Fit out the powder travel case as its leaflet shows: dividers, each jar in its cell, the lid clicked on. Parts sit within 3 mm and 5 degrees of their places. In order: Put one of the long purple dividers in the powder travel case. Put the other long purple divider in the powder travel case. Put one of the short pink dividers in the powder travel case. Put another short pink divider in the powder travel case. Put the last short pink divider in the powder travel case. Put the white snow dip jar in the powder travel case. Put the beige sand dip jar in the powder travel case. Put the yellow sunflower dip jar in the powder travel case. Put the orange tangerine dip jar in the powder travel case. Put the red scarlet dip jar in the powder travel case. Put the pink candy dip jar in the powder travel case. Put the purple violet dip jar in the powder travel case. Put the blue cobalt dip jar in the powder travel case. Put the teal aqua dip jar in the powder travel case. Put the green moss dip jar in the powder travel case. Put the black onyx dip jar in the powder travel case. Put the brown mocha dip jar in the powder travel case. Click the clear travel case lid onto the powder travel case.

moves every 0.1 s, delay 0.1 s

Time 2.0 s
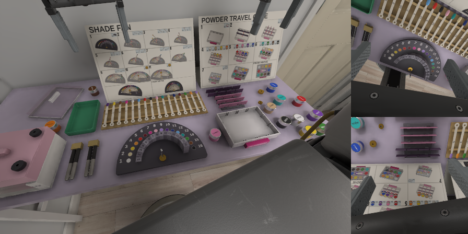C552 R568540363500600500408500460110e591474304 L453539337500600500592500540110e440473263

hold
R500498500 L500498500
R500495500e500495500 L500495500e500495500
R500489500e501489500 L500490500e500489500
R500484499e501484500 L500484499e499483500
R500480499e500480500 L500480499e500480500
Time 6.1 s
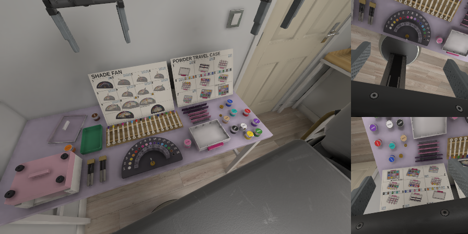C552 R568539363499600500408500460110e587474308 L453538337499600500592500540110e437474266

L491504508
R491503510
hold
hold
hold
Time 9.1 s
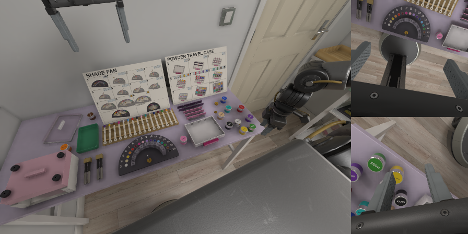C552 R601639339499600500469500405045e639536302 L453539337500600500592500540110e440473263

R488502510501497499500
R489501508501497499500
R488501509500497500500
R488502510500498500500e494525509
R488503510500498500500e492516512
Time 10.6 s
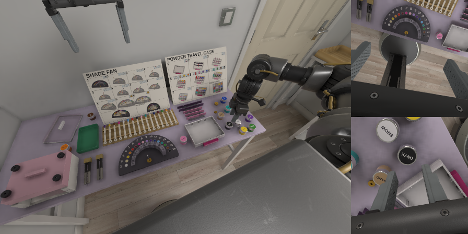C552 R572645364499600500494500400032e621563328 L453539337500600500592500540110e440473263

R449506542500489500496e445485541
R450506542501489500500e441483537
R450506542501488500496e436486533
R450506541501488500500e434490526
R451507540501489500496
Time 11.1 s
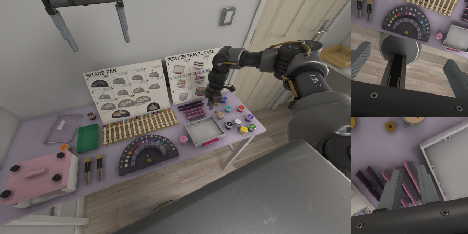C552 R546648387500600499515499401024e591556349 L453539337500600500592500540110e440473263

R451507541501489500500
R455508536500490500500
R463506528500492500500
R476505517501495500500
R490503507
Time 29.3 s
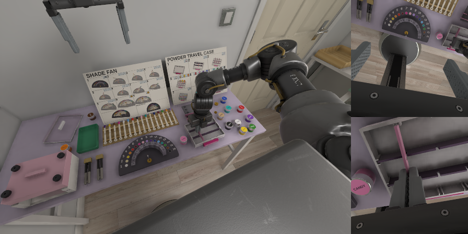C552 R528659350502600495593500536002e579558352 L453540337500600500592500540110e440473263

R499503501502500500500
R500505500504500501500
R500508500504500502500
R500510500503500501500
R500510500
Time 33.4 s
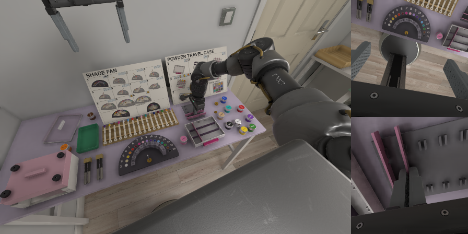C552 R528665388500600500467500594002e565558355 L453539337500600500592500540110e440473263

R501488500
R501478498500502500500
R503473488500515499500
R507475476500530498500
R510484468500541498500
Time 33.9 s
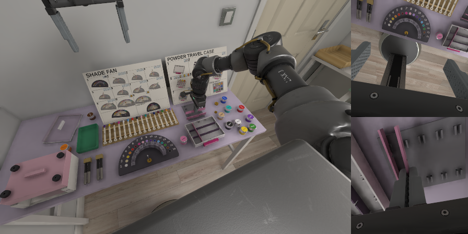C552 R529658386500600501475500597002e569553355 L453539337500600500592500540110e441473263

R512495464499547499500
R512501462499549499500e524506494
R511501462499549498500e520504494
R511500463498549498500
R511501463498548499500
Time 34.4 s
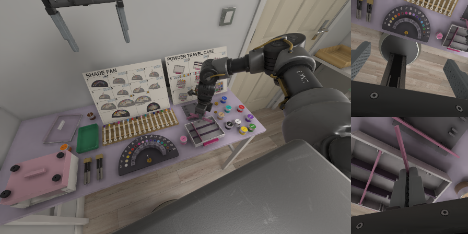C552 R534654367503600499555500584002e582554352 L453539337500600500592500540110e440473263

R508505470499539499500
R506508479499528499500
R503506489499515500500
hold
R499500500
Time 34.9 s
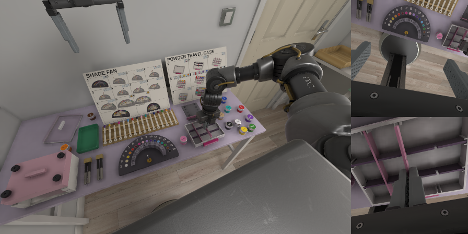C552 R539657354502600495593500537002e589559349 L453539337500600500592500540110e440473263

hold
hold
R500503500
R500506501
R500505501
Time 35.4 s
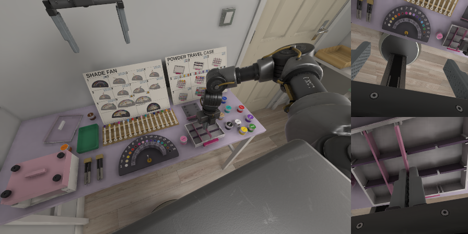C552 R539657354502600495593500537002e589559349 L453539337500600500592500540110e440473263

R499503501
R499504501502500501500
R500505500504501501500
R500508500504501502500
R500509500503500501500
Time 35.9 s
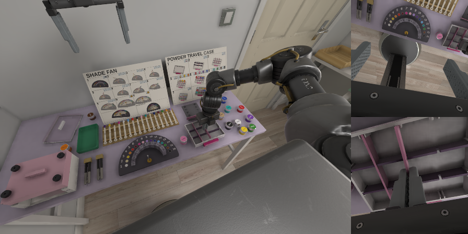C552 R538660354501600497593500536002e590561349 L453539337500600500592500540110e440473263

R500509500
R500508499
R500505499
hold
R500501500
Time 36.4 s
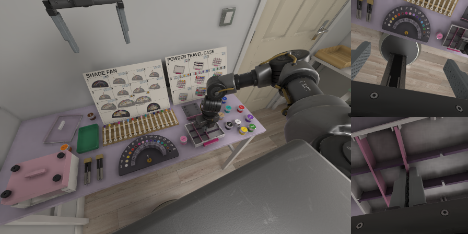C552 R539664354500600500593500536002e590563348 L453539337500600500592500540110e440473263

hold
R500501500500500500516
hold
hold
hold
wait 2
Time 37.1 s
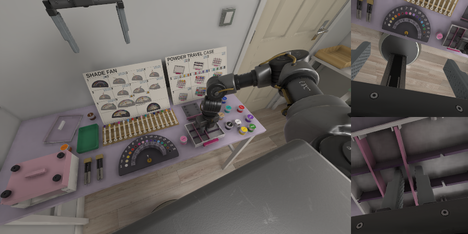C552 R538664354500600500593500536018e590563348 L453539337500600500592500540110e440473263

R500498500
R500487500
R499477502500497500500e503484501
R496479510500483500500e498482503
R494488520500467500500e490486505
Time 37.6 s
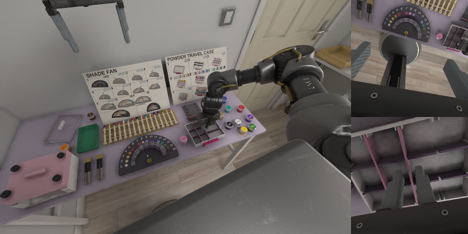C552 R538658355500600500592500540018e590560348 L453539337500600500592500540110e440473263

R492494527500457500500
R491498529500454500500
R491500530500452500500
R491500530500451500500
R491500529500452500500
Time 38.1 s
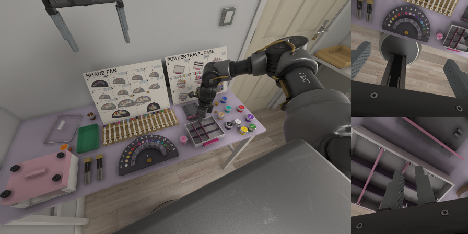C552 R534656370500600500535500594018e584555351 L453539337500600500592500540110e440473263

R492500527500454500500
R493501522500463500500
R495502517501472500500e484495505
R498501509501485500500
hold
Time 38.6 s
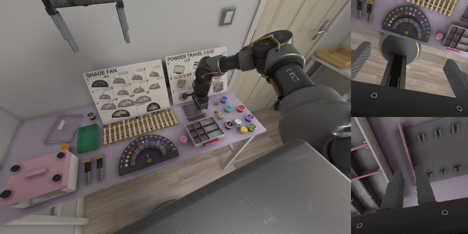C552 R531657381500600500468500595018e574553354 L453539337500600500592500540110e441473263

hold
hold
hold
hold
R500510500
R500519500
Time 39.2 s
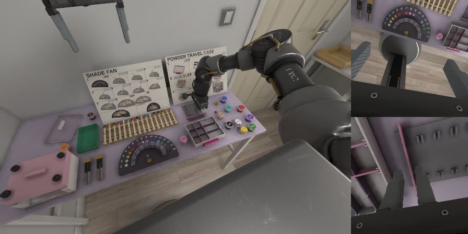C552 R530657382500600500467500594018e573552354 L453539337500600500592500540110e440473263

R500520500
R500514500
R500509500
R500507499500500500482
R500504499
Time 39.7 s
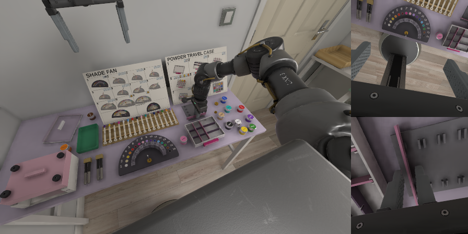C552 R530665382500600500467500594018e571557354 L453539337500600500592500540110e440473263

hold
hold
hold
hold
R500498500
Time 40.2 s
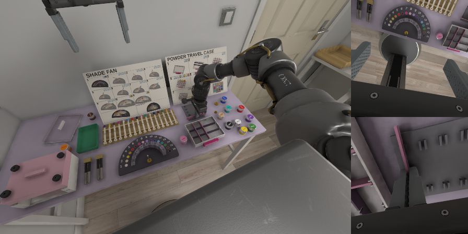C552 R530666382500600500467500594002e571558354 L453539337500600500592500540110e440473263

R500488500
R501478498500503500500
R506474491500515500500
R512476484500530499500
R518485478500541498500
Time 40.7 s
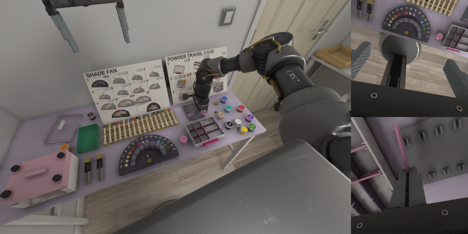C552 R532657379500600500482500598002e575554354 L453539337500600500592500540110e441473263

R521494475499547498500
R522500473499549498500e524504493
R521500474499550498500e525503491
R520501474499549499500e524505491
R520502474498548499500
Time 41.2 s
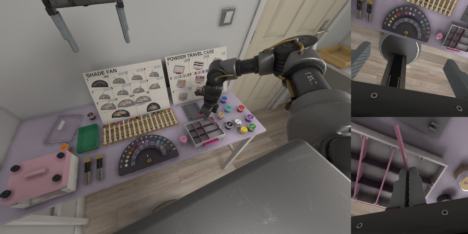C552 R543654366503600498563500578002e588554350 L453539337500600500592500540110e440473263

R516505478498539499500
R511508485499527499500
R506506492499515499500
R501502498500505500500
hold
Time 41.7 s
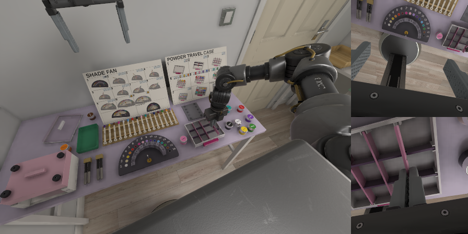C552 R549657358502600495593500536002e597557346 L453539337500600500592500540110e440473263

hold
R500503500
R500506500
R500505501
R499502502
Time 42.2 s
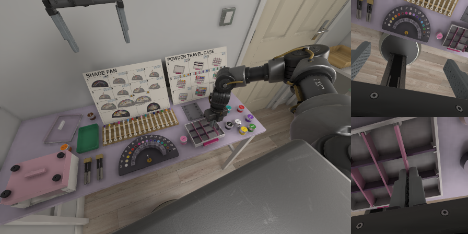C552 R549659358502600495593500536002e597558346 L453539337500600500592500540110e440473263

R499503501502500501500
R499505500504500502500
R500507500504500502500
R501509500
R500510500501500500500
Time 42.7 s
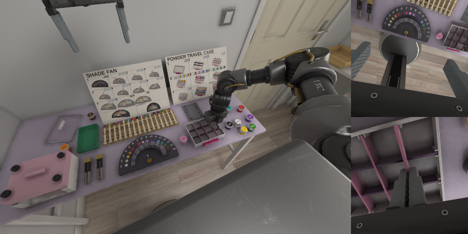C552 R549661359500600499593500537002e598560345 L453539337500600500592500540110e440473263

R500509500
R500505499
hold
hold
hold
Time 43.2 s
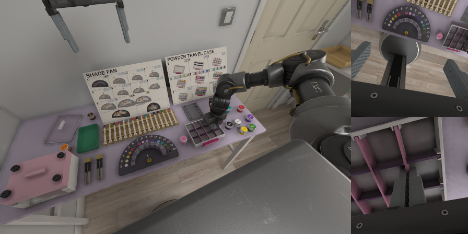C552 R549664358500600500593500537002e598562345 L453539337500600500592500540110e440473263

hold
hold
R500501500500500500516
hold
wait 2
R500492500
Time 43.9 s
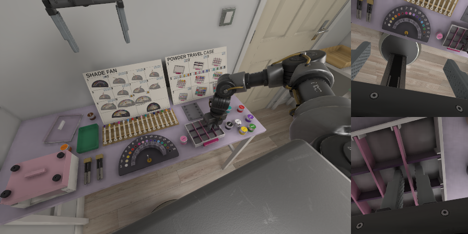C552 R549664358500600500593500537018e598562345 L453539337500600500592500540110e440473263

R500480500
R510476502500505500507
R529481506500514500500
R546489510500521500508e535491479
R555495512500525500500e537492475
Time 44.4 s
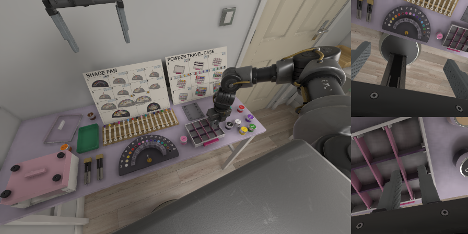C552 R555656360500600500596500528025e605557342 L453539337500600500592500540110e441473263

R559499513500527500509e534497474
R558502513500527500500e530498475
R550503511500524500504
R538503508500519500500
R523502505500511499500
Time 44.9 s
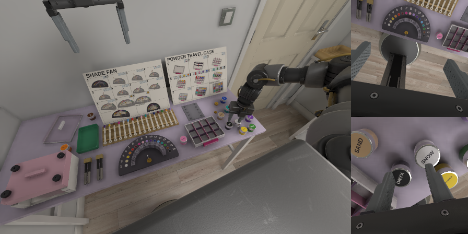C552 R583656366499600500598501481046e621556329 L453539337500600500592500540110e440473263

R510502502500505499500
hold
hold
hold
R500508500
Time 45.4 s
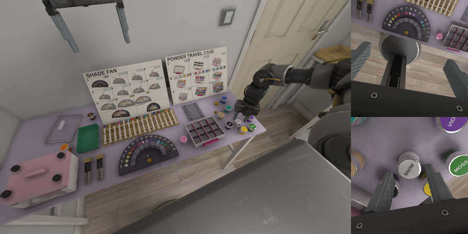C552 R590657367500600500596500471046e623556327 L453539337500600500592500540110e440473263

R500516500
R499516500
R499509500501500500482
R500504500
hold
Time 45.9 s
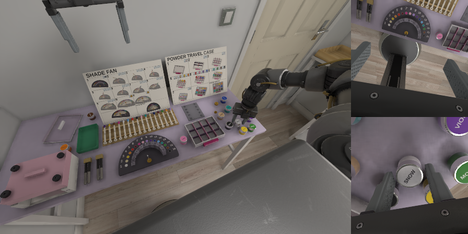C552 R589662367500600500596500471046e621558328 L453539337500600500592500540110e440473263

hold
hold
hold
R499497500
R499486500
R497473500
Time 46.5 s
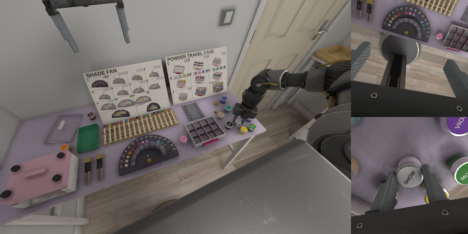C552 R589662367500600500596500471037e621558328 L453539337500600500592500540110e440473263

R483467497
R466468495499501500500
R450477493499502500500e480492520
R439486493499503500500e469493528
R434492492500503500500
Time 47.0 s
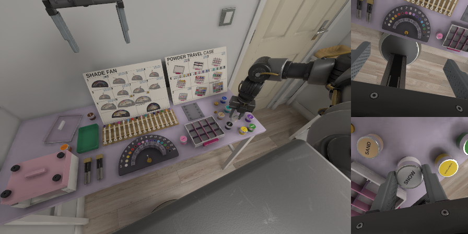C552 R577648366500600500595501470037e619553331 L453539337500600500592500540110e440473263

R434496492500503500500
R434499491500503500500
R435502491500503500500
R434506491500503500500e442506526
R437508491499503500500e443507521
